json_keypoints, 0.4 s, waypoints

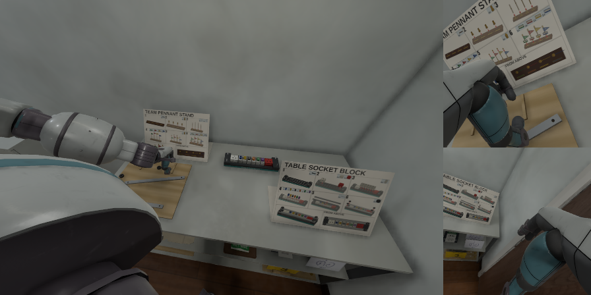R 151 -499 588, 0 0 -100, 100 0 0, 119, tips 21 -14 152, 30 130 154, 6 130 154. L 383 558 103, 2 2 -100, -79 -61 -3, 21, tips 24 -29 134, 25 -86 135, 8 -54 93. Base. Head 34 44. Camera 124 46 731, 59 40 -70, 56 -83 0
{"right": {"points": [151.1, -498.5, 708.4, 81.4, -498.6, 588.5, 220.4, -498.6, 588.4], "thumb": [21.3, -13.7, 151.9], "index": [29.9, 129.7, 153.6], "middle": [5.8, 130.3, 154.5]}, "left": {"points": [380.6, 555.8, 222.8, 366.7, 545.5, 102.3, 399.2, 570.5, 103.4], "thumb": [23.9, -28.9, 134.0], "index": [25.2, -86.1, 135.4], "middle": [8.3, -54.5, 93.2]}, "base": [0.0, 0.0, 0.000], "head": [0.598, 0.772]}

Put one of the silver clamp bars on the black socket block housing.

{"right": {"points": [151.0, -498.3, 708.3, 81.3, -498.5, 588.4, 220.3, -498.5, 588.2], "thumb": [21.2, -13.5, 151.9], "index": [30.0, 129.5, 153.6], "middle": [5.7, 130.2, 154.5]}, "left": {"points": [312.0, 614.4, 195.1, 300.3, 605.0, 74.7, 327.3, 627.3, 75.5], "thumb": [24.4, -33.2, 131.8], "index": [26.0, -80.1, 133.6], "middle": [8.3, -54.5, 90.7]}}
